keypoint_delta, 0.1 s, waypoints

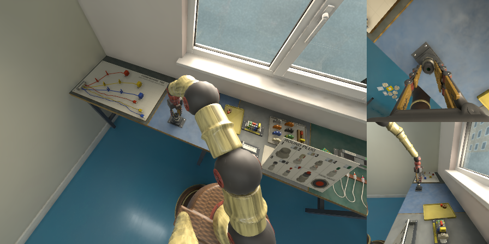R -51 938 559, 0 100 0, 87 0 49, 39. Camera 1050, 0 89 46, 100 0 0

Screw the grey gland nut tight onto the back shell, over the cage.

R500500500498499496505499502
